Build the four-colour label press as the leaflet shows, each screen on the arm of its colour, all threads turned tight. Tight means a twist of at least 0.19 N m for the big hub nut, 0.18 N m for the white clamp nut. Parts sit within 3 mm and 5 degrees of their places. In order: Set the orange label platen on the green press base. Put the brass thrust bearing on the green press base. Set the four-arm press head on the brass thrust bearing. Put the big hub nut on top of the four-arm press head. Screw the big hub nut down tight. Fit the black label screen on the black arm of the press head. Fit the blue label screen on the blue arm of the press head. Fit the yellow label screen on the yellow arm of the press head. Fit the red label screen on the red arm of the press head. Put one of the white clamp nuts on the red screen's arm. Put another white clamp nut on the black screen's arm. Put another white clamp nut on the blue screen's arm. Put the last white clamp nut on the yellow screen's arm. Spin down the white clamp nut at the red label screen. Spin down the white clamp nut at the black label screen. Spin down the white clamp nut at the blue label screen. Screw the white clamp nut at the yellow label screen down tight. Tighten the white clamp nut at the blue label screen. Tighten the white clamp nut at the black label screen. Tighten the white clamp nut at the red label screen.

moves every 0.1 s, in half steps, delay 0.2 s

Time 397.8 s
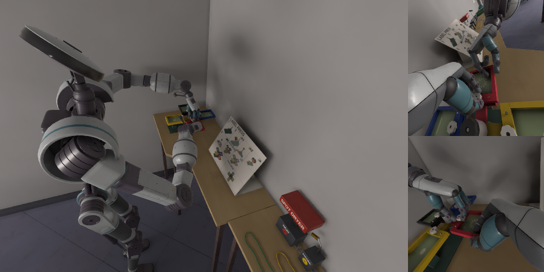C538 R483727566466567566589501546008t521537654i524576655m509554592e475713404 L486722592501600500439501579013t528459653i534424655m508428653e365648594

Rt500505499
Rt500505499
Rt500506499 Lt492472489i497516494m500509496
hold
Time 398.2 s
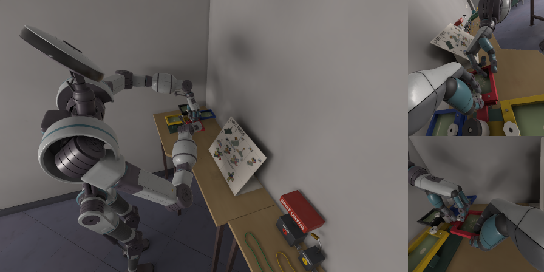C538 R483727566466567566589501546007t521537654i524576655m509554592e475713404 L486722592501600499439501580013t527460653i534424655m508428653e366648594

Rt500506498
hold
Lt491472489
L499502499501524501500
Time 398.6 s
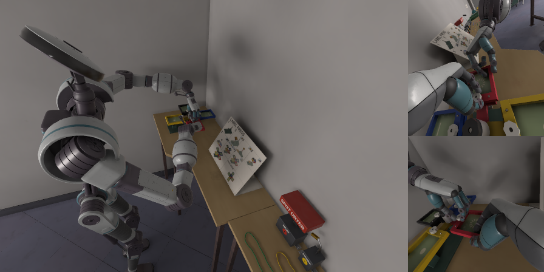C538 R483727566466567566589501546005t521539653i524576655m509554592e475713403 L486722592501600499439501580013t526460653i534425654m508428653e366648594

Rt500505499 L497502497501560501500
Rt500506499 L497502497500564500500
L500502497500538500500
Lt490472489
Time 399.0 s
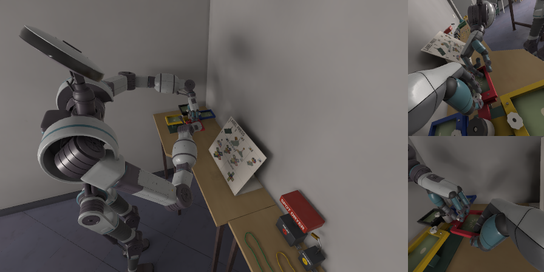C538 R483727566466567566589501546006t521538653i524576655m509554592e475713404 L486722592501600500465501593013t526460653i534425654m508428653e373651593

hold
Rt500507498 L497502497
Rt500508498
hold
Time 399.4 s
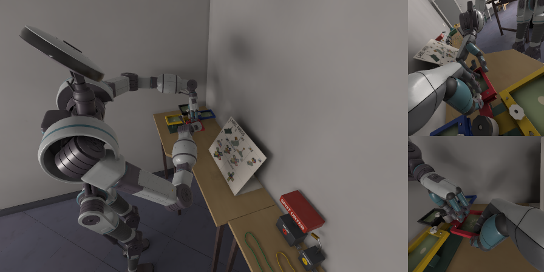C538 R483727566465567566589501546007t521538654i524576655m509554592e475713404 L485722591502600500469501595013t526460653i534424654m507428653e375651593

Rt500508498 Lt488472489
hold
Rt500509498
Lt492473490i497515495
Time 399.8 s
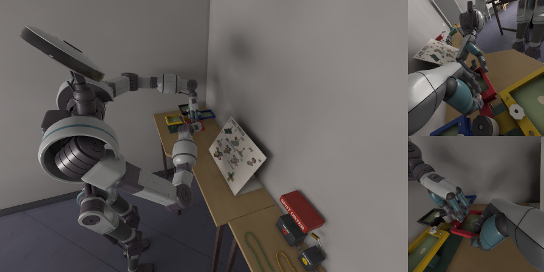C538 R483727566465567566589501546006t521539653i524576655m509554592e475713404 L486722591501600500469501595013t524460653i534425654m507428653e375651593

Lt494487496i499507498m501504498
Lt501500500i500499500m500501500
Rt500508498 Lm500499500
Lt500500499i500499500
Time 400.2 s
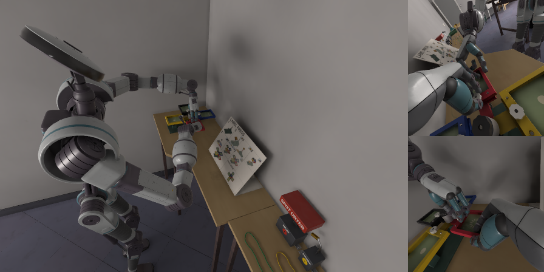C538 R483727566465567566589501546005t521540653i524576655m509554592e475713404 L486722591502600500469501595015t525462653i534424655m508428653e375651593

Li500499500m500498500
Lt499500500i500498500m500497500
Lt498504500i500495500m500492501
Rt501504499 L497502500501500501500t497507500i500493500m501489500
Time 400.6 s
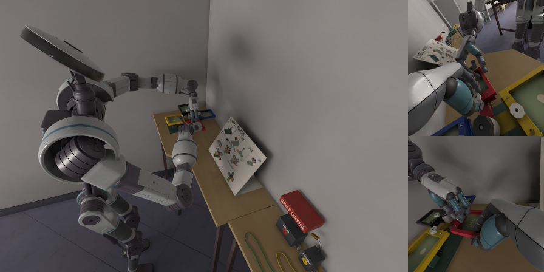C538 R483727566466567566589501546002t521543653i524576655m509554592e475713403 L486722591501600500470501595020t525464653i534422655m507425654e375651593

Rt501501499 Lt497506500i499495500m502489500
Rt501500500 Lt498503500m502495500
Rt500498500 Lt499500500m501500501
Rt500498501 Lt499499500
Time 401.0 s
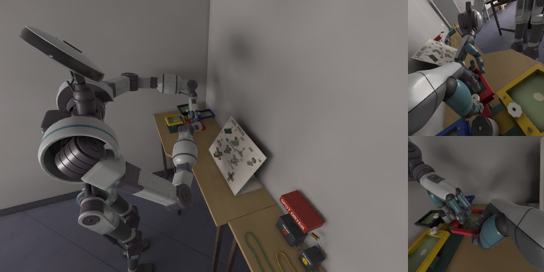C538 R483727566466567566589500546000t521545652i524576655m509554592e475713404 L485722591501600500470500595035t522470653i534416655m509414654e375651593

Rt500497501
Rt500497501
Rt500497501
hold
Lm500501500
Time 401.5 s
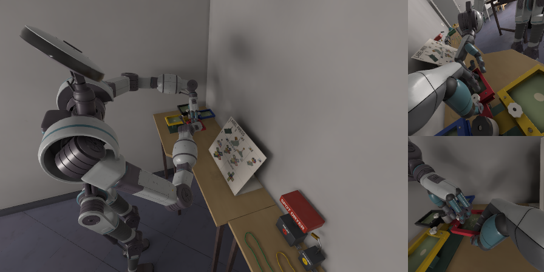C538 R483727566466567566589500546005t521540653i524576655m509554592e475713404 L485722591501600500470500595033t522469653i533416655m509415655e375651593

L500492500t500499500i500501500
L500480500t500494499i500503499m500503499
L500462500t500499500i500502500m500502500
L500448500t500497500m500502500
L500454500t500493499i500503500m500504499
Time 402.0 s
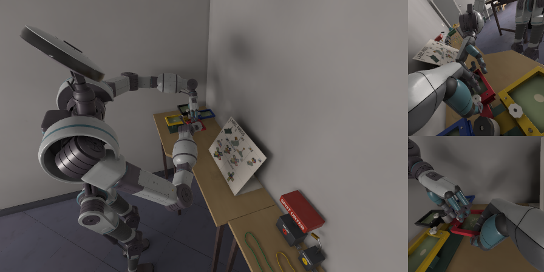C538 R483727566466567566589500546005t521540653i524576655m509554592e475713404 L485718591501600500470500595028t522466653i533418654m509417654e375650593

L500476500t500501500i501500500m500500499
Lt500503500i500499500m500499500
hold
hold
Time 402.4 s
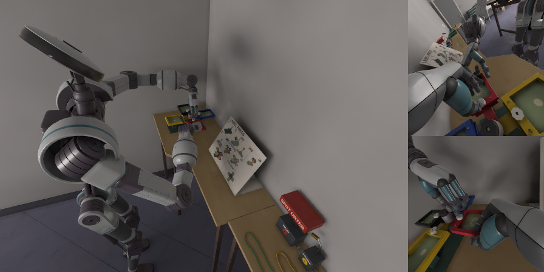C538 R483727566466567566589500546005t521540653i524576655m509554592e475713404 L485712591501600500470500595027t522466653i534418654m509418654e374648594

hold
Rt500502500
R500502500t500505500i500497500
R500504500t500506500i500495500
Rt500506500
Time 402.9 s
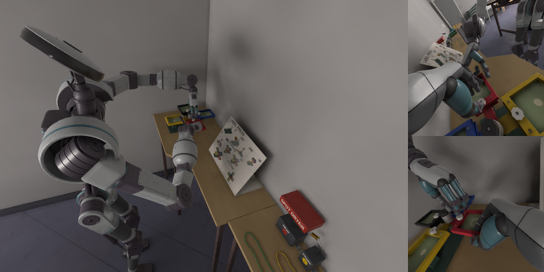C538 R483727566466567566589500546003t521542654i524576655m509554592e475713404 L485712591501600500470500595028t521467653i533418654m509418654e374648594

R500504500t500502499i500499499
Rt501512496i502489496m500500499
Rt503522492i504479492m500500496
Rt503525490i505475490
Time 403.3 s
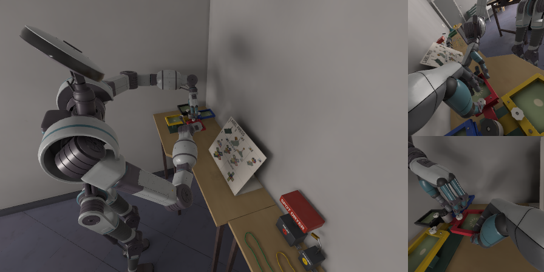C538 R483728566466567566589500546000t521545653i524573655m509554592e475713403 L485712591501600500470500595028t521467653i533418654m509418654e374648594

Rt502520492i503480492m500500496
Rm500500496
Rm500500496
Ri503481493m500500496
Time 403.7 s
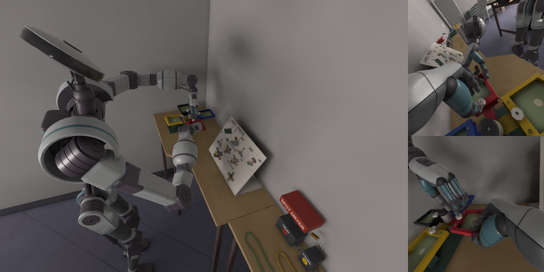C538 R483728566466567566589500546000t522546653i524572654m509554587e475713404 L485712591501600500470500595028t521467653i533418654m509418654e374648594

Rm500500496
R499500499m500500496
R496498499500502500500
R493496499500506500500t503522492i504479492m500501497
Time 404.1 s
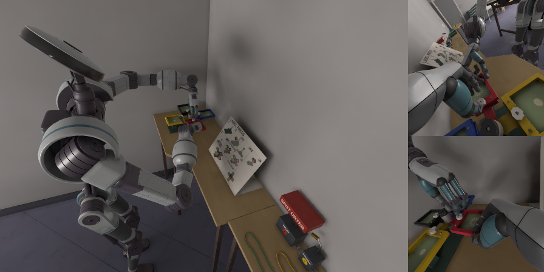C538 R483728566466567566589500546000t522546653i524572654m509554582e475714404 L485712591501600500470500595028t521467653i533418654m509418654e374648594

R492496500t503525491i504476491
Rt503527489i505474489
Rt503529488i505472488
L500500500
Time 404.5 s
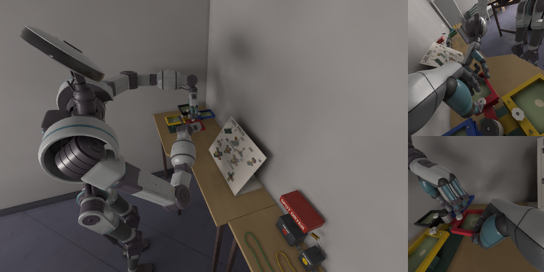C538 R482727566468567567590500543000t521546653i524572654m509555579e473715404 L485712591501600500470500595028t521467653i533418654m509418654e374648594

hold
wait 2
Rt501515495i501485495
Rt499500500i499500500
Rt500499500i500501500
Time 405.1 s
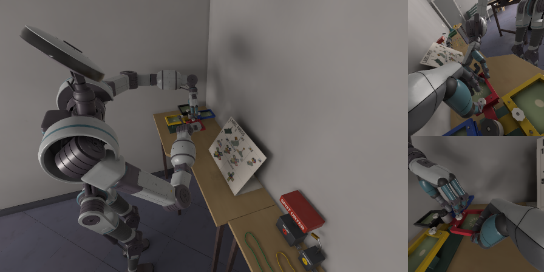C538 R482727566468567567590500543000t522546653i526573655m509555579e473715404 L485712591501600500470500595028t521467653i533418654m509418654e374648594

hold
Rt501500500i501500500
Ri500501500
Rt501496499i500504499
Ri500504499
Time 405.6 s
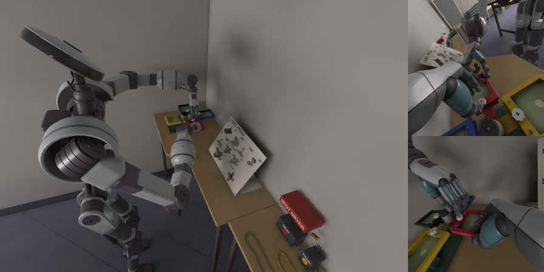C538 R482727566468567567590500543002t522543653i526575655m509555579e473715404 L485712591501600500470500595028t521467653i533418654m509418654e374648594

Rt500496500m500500501
Rt499497501i498501501m500499507
Rm500498509
Rm500499509
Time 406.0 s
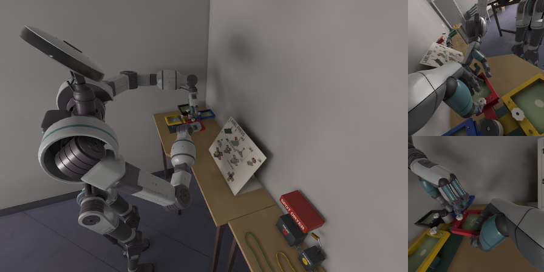C538 R482727566468567567590500543008t522539653i526579655m509555581e473715404 L485712591501600500470500595028t521467653i533418654m509418654e374648594

Ri499499500m500500503
Rm500500503
Rm500500503
R499494499
R499480499m500501502e511492502
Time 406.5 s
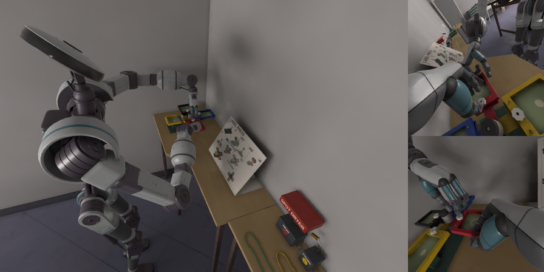C538 R482727566468567567590500543008t522538654i524578655m509553591e473715404 L485712591501600500470500595028t521467653i533418654m509418654e374648594

R500460500e519486506
R501440501e523482510
R500444500e518484510
R500470500
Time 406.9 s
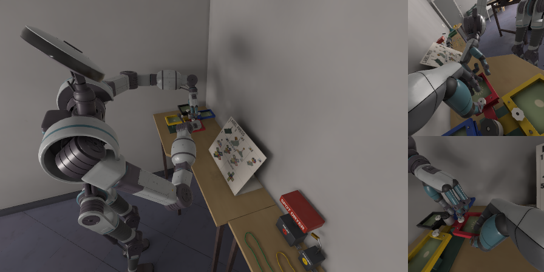C538 R482720566468567567590500543008t522538653i524578655m509554592e476713405 L485712591501600500470500595028t521467653i533418654m509418654e374649594

hold
hold
R500500500
hold
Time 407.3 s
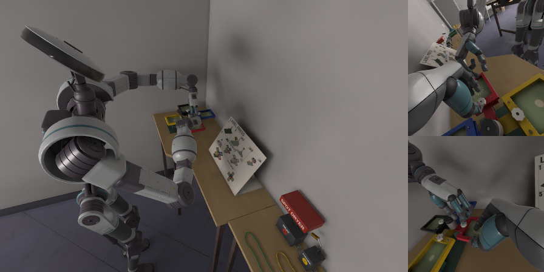C538 R482716566468567567590500543008t522538653i524578655m509554593e477712406 L485712591501600500470500595028t521467653i533418654m509418654e374649594

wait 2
R490488481498498493500t500498500i500503500 L510482509503494497500t500504500i500496500m500495500
R479474457496494486500t500494500i499506500 L518464516507486493500t500508500i500492500m500492500
R468458434496490478500t500491500i499509500 L513438512509478487500t500510500i500490500m500490500
R461454420494486473500t500489500i499510500e533482439 L496430496510474485500
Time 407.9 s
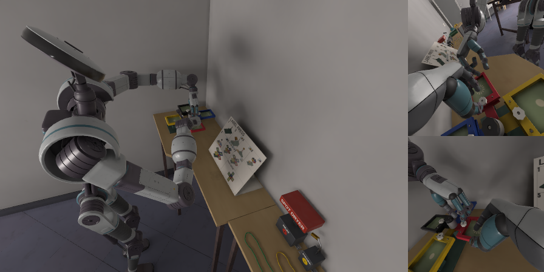C538 R480714562470569566589497545012t522536654i523581655m509554593e478711403 L487709593503600502466499594036t521470653i534414654m509413654e373647594

R457452410494486471500t500490500i499509500e537476434 L470436473512472484500
R455454409491484471500 L446456452512472481500
R454460408490484472500 L430478440510474480500
R455460409490484472500 L425486436509474478500
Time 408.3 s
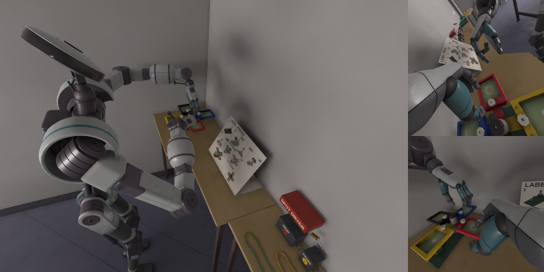C538 R473705544479577561583481553029t521524654i522592655m509554593e485708390 L483697589512598512448496585050t521477653i534407655m509407654e356639596

R455460409490482472500e538462440 L427494435506474478500
R461460420490482472500e541454454 L430498435504474480500
R491472484487482472500 L440498444503478481500
R520486550487482475500 L454502456502484486500
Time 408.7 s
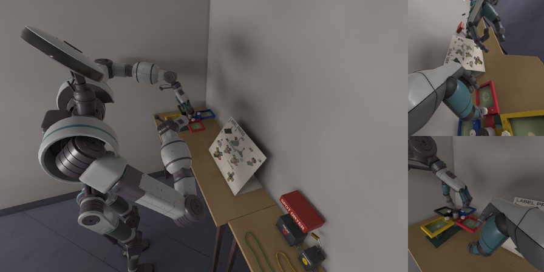C538 R464696524490584554569467564031t521523654i522593655m509554593e492701378 L468695575524594523430500572050t521477653i534407655m509407654e331627593

R533494580489484479500 L473502479501492490500
R528500571491488484500
R517500542
R508498512
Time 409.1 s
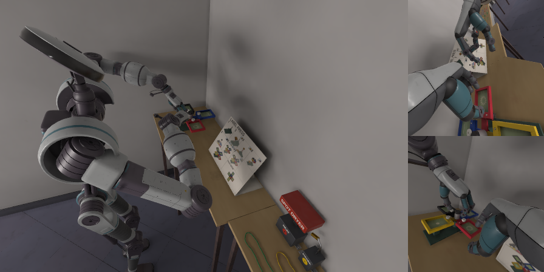C538 R469695537497588547558463573031t521523654i522593655m509554593e498693389 L463695571528593526427503568050t521477653i534407655m509407654e322620590

hold
R500498497501500499500
hold
hold
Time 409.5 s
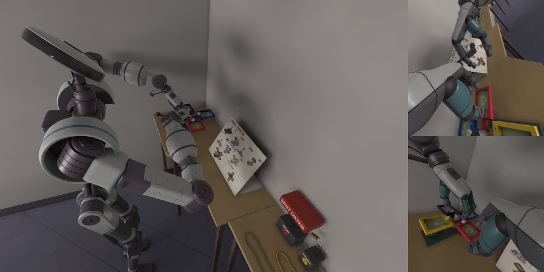C538 R470695538498588547557463573031t521523654i522593655m509554593e499692391 L463694570528593525427503568050t521477653i534407655m509407654e322620590

hold
hold
hold
hold
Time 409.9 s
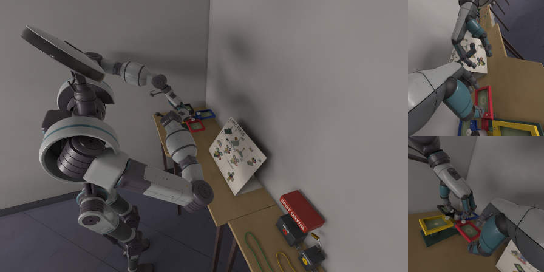C538 R470695539498588547557463573031t521523654i522593655m509554593e499692391 L463695571528593525427503568050t521477653i534407655m509407654e322620590

hold
hold
hold
hold
hold
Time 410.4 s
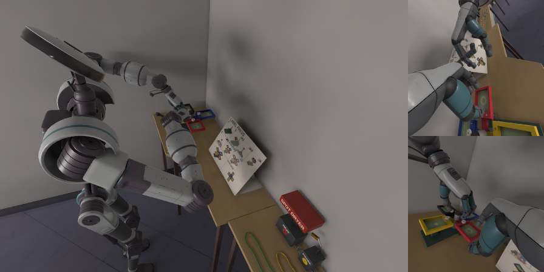C538 R470695538498588547557462573031t521523654i522593655m509554593e499692391 L463695571528593525427503568050t521477653i534407655m509407654e322620590

hold
hold
hold
hold
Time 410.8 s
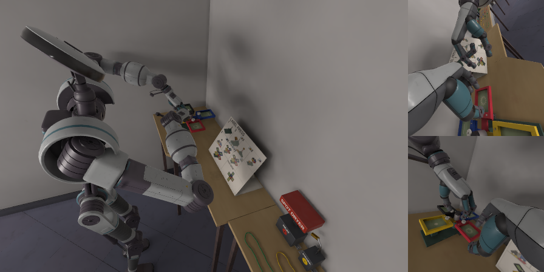C538 R470695538498588547557462573031t521523654i522593655m509554593e499692391 L463695571528593525427503568050t521477653i534407655m509407654e322620590

hold
hold
hold
hold
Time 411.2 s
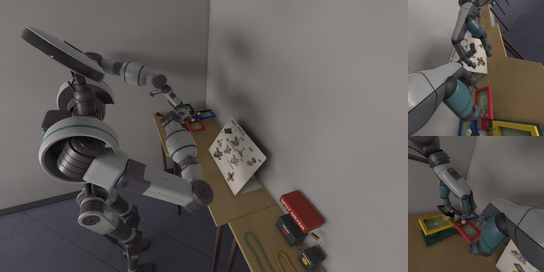C538 R470695538498588547557462573031t521523654i522593655m509554593e499692391 L463695571528593525427503568050t521477653i534407655m509407654e322620590

done
